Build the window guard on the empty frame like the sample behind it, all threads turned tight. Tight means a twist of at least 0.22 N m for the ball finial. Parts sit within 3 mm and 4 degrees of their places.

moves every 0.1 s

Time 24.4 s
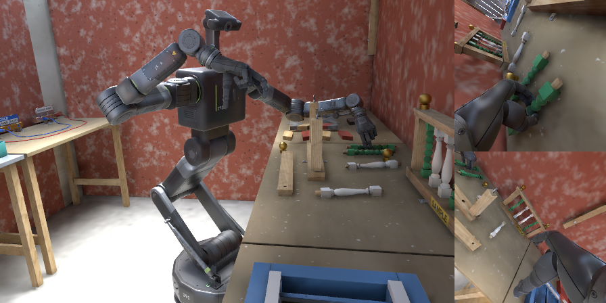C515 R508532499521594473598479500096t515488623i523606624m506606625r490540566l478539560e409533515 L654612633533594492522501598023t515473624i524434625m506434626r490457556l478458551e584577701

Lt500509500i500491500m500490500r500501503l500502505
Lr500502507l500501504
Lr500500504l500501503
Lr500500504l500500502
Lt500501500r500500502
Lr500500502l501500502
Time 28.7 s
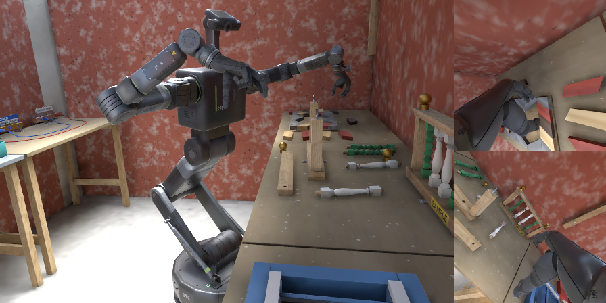C515 R508532500521594473598479500096t515488623i523606624m506606625r490540566l478539560e409533515 L643561713469591527409481462042t515482624i524425625m506424626r490460566l479461560e573529735

L500512510501492499500
hold
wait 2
L500499499
hold
B503496500
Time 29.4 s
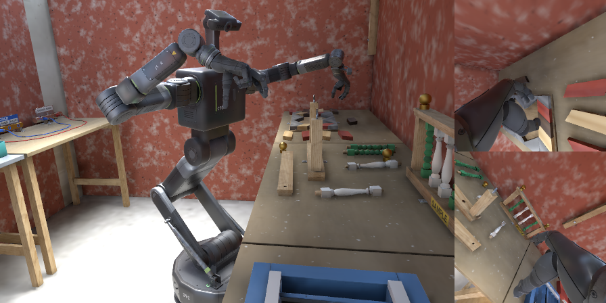C515 R508532500521594473598479500096t515488623i523606624m506606625r490540566l478539560e409533515 L643563715469591526411481458042t515482624i524425625m506424626r490460566l479461560e572528735

B509488499
B516478499
B522469499
B528461499
B533454498
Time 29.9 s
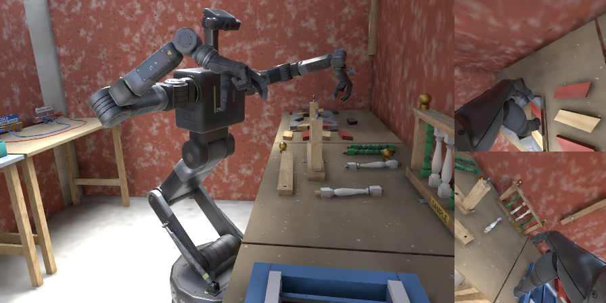C515 R506532485520594472598479499096t515488623i523606624m506606625r490540566l478539560e407533501 L642564700469591526411481458042t515482624i524425625m506424626r490460566l479461560e571528720

B537449498
B540445498
B541444498
B541443498
B541442498
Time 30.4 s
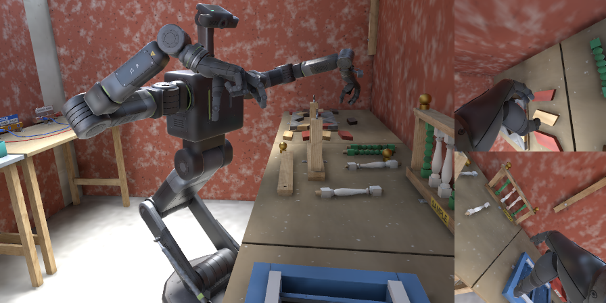C515 R501532451520594472598479499096t515488623i523606624m506606625r490540566l478539560e403533468 L639564665469591527411481459042t515482624i524425625m506424626r490460566l479461560e568528686

B540445498
B537449497
B533454498
B528461499
B523468499
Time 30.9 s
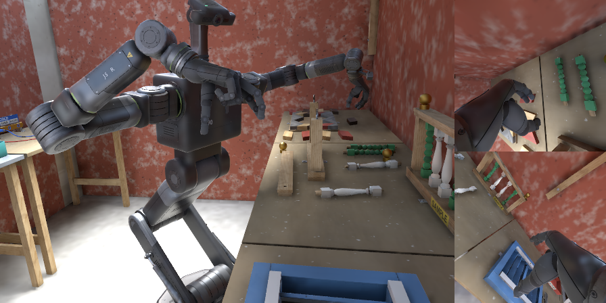C515 R497532421520594473598479498096t515488623i523606624m506606625r490540566l478539560e398533437 L636563634469591527410482460042t515482624i524425625m506424626r490460566l479461560e565528654

B517477499
B510486499
hold
hold
hold
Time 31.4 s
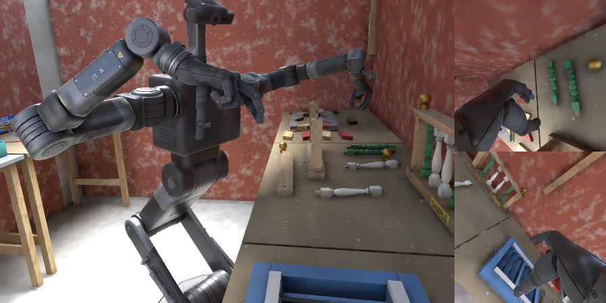C515 R495532411520594472598479498096t515488623i523606624m506606625r490540566l478539560e397533429 L635563624469591527410481460042t515482624i524425625m506424626r490460566l479461560e564528646

hold
hold
hold
hold
hold
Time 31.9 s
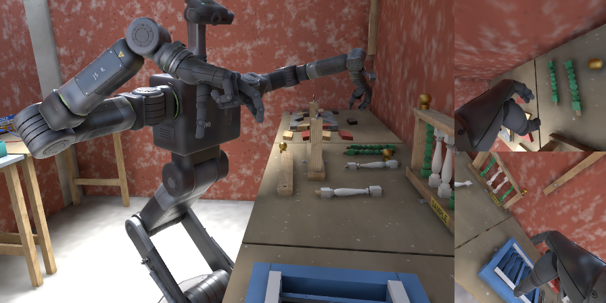C515 R495532412520594472598479498096t515488623i523606624m506606625r490540566l478539560e397533429 L635563624469591527410481460042t515482624i524425625m506424626r490460566l479461560e564528646

hold
L501507504500494500500
L503516508501488500500
L510526514501481500500
L517532519501476500500
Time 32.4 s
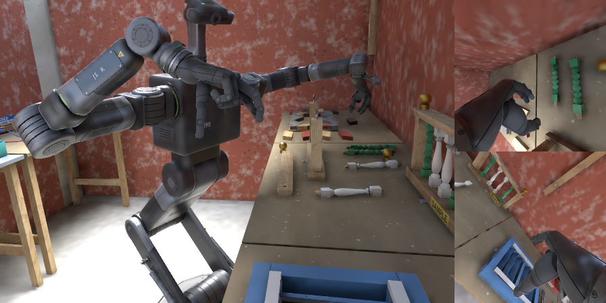C515 R495532412520594472598478498096t515488623i523606624m506606625r490540566l478539560e397533429 L637569627465591522417482447042t515482624i524425625m506424626r490460566l479461560e566529645

L524534522502471499500
L526534523503469499500
L523531518505470499500
L517528512507472499500
L507524503510474500500
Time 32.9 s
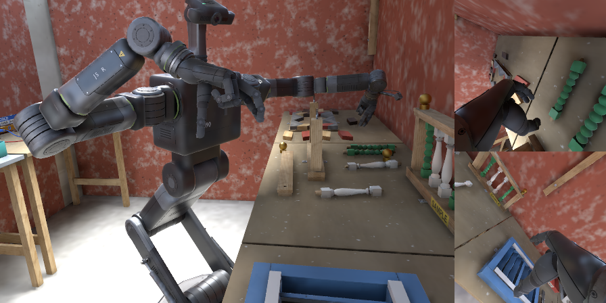C515 R495532412520594472598479498096t515488623i523606624m506606625r490540566l478539560e397533429 L647585636459591509450485415042t515482624i524425625m506424626r490460566l479461560e580540629

L498519497511477501500
L493513494509484501500
L492507494507490500500
L493503495504495500500
L495502496503497501500
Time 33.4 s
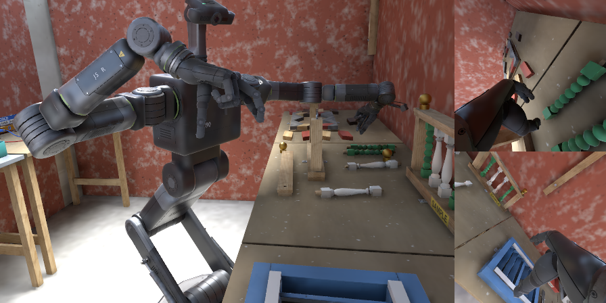C515 R495532412520594472598479498096t515488623i523606624m506606625r490540566l478539560e397533429 L646593634456589509479499402042t515482624i524425625m506424626r490460566l479461560e584545621

hold
L499499499
hold
hold
hold
L497507500
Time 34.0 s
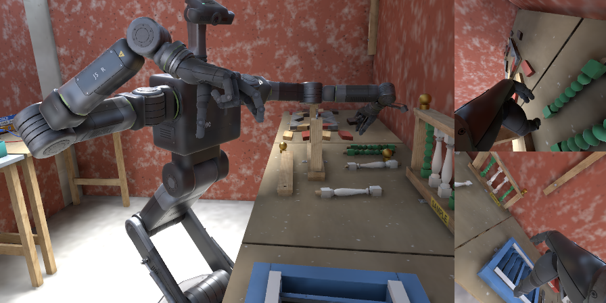C515 R495532412520594472598479498096t515488623i523606624m506606625r490540566l478539560e397533429 L645594634455589509480500402042t515482624i524425625m506424626r490460566l479461560e584545620

L494516501
L492524502500499499500
L492526502
L492524501
L494521500
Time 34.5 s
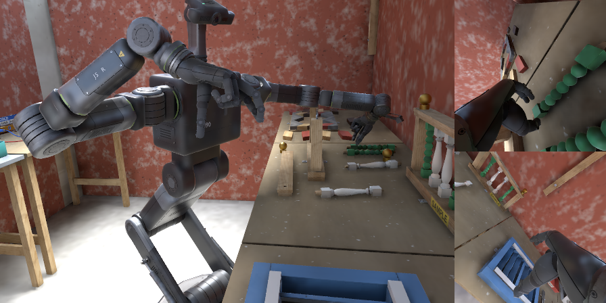C515 R495532412520594472598479498096t515488623i523606624m506606625r490540566l478539560e397533429 L642606635456589509481500402042t515482624i524425625m506424626r490460566l479461560e582549623

L495517500
L496515500
L497509500
hold
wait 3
Lt500498500i500503500m500503500
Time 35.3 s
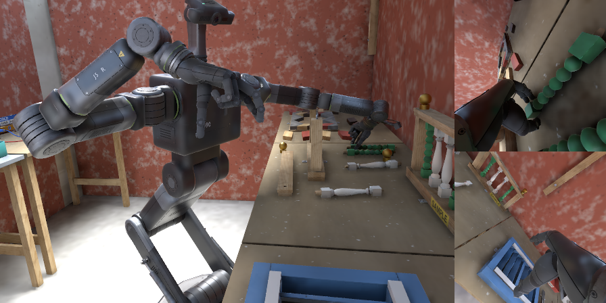C515 R495532412520594472598479498096t515488623i523606624m506606625r490540566l478539560e397533429 L641611635456589509481500402042t515482624i524425625m506424626r490460566l479461560e581551624

Lt500492500i500509500m500509500
Lt500488500i500512500m500513500
Lt500489500i500508500m500508500
Lt500497500i500506500m500506499
Lt501493498i499505499m500505498l500500499
Lt503476491i498513495m499513494r500500498l500500498
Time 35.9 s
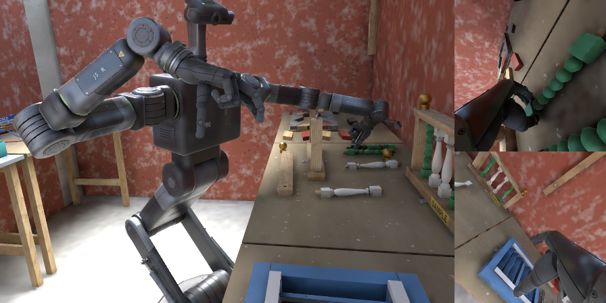C515 R495532412520594472598479498096t515488623i523606624m506606625r490540566l478539560e397533429 L641611635456589509481500402023t515474625i524436626m506436626r490460566l479461560e581550624

Lt505461482i497519492m499519491r500500497l501500497
L499497500t505461481i497519492m499519490r500500497
L499488500t505459480i497522491m499521490r500500497l501499497
L500477500t504461481r500500497
L500467499498501498500t504463483i497520492m497520491r500500497l500500498
